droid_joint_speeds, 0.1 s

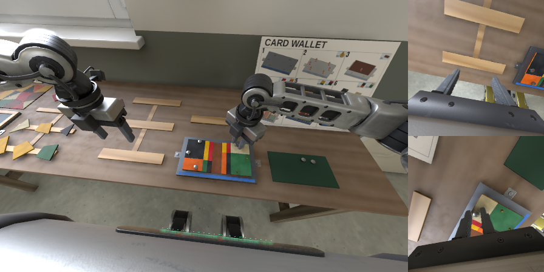R joints 71 32 -84 110 -106 92 -54, 382 -86 38, 0 0 -100, -75 -66 0, 21. L joints 109 75 -110 133 -87 87 56, 315 275 123, 0 1 -100, -3 -100 -1, 72. Torso joints 331. Base. Head 5 54. Camera 113 7 435, 58 6 -81, 10 -100 0

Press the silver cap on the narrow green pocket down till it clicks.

[0.05, 0.00, 0.04, 0.03, 0.07, 0.05, 0.02, 0.81, 0.00, 0.00, 0.00, 0.00, 0.00, 0.00, 0.00, 0.35, 0.000, 0.000, 0.000, 0.00, 0.00, 0.00]
